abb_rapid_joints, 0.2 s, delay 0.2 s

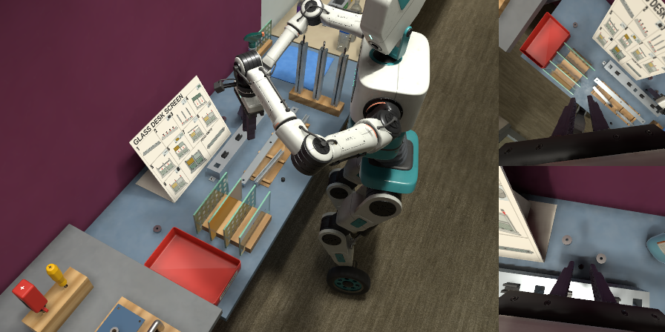R joints 93 21 -124 82 -105 54 -94, 582 -155 777, 32 -9 -94, -26 -97 0, 38. L joints 119 53 -93 95 110 -109 80, 440 290 1120, 0 0 -100, 57 -82 0, 28. Torso joints 353. Base. Camera 192 1218 2108, 16 -62 -77, -97 -25 -1
T_ROB_R: MoveAbsJ [92.7,20.9,-124.4,81.8,-105.1,53.9,-94.1], vmax, fine, tool0;
T_ROB_R: g_MoveTo 38.0;
T_ROB_L: MoveAbsJ [119.2,52.9,-92.5,95.2,109.8,-108.7,80.0], vmax, fine, tool0;
T_ROB_L: g_MoveTo 28.2;
Set_torso [352.8];
Set_base [0.0,0.0,0.0];

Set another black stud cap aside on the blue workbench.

T_ROB_R: MoveAbsJ [91.5,20.4,-124.6,80.6,-105.9,53.1,-93.8], vmax, fine, tool0;
Set_base [0.0,-0.1,0.0];
